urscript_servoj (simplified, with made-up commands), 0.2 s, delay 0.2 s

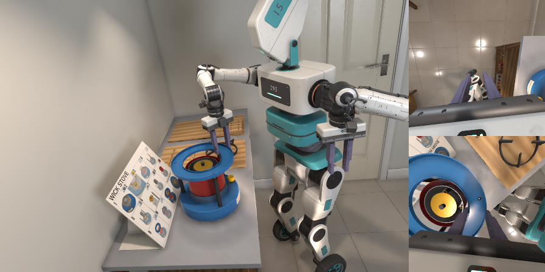R joints 107 10 -96 86 -73 88 -22, 442 8 230, 0 0 -100, -99 -13 0, 50. L joints 102 108 -73 135 108 -113 -83, 221 420 257, 0 0 -100, 92 -39 0, 37. Torso joints 400. Base. Camera 836 951 829, -29 -84 -45, -90 40 -18
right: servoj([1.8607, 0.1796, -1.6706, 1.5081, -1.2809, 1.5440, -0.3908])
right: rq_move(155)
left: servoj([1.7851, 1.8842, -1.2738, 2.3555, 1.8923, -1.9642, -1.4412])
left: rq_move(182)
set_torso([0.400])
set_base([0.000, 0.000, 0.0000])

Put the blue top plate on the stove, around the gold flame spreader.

right: servoj([1.8357, 0.1860, -1.6910, 1.5385, -1.3171, 1.5069, -0.3727])
right: rq_move(178)
left: servoj([1.7853, 1.8849, -1.2737, 2.3564, 1.8924, -1.9640, -1.4412])
